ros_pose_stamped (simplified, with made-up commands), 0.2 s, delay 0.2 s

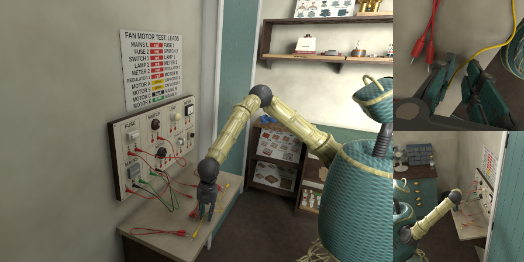R 700 97 815, 1 -7 -100, -100 5 -1, 22. Base. Camera 617 921 1500, 15 -93 -34, -99 -17 2
pose: {position: {x: 0.7002, y: 0.0966, z: 0.8150}, orientation: {x: 0.687, y: -0.726, z: 0.030, w: 0.022}}
gripper: {position: 0.0222}
base: {forward: 0.0000, left: 0.0000, turn_left: 0.000}

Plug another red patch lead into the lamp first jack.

pose: {position: {x: 0.6910, y: 0.0814, z: 0.8772}, orientation: {x: 0.630, y: -0.776, z: 0.020, w: 0.017}}
base: {forward: -0.0001, left: 0.0000, turn_left: 0.000}
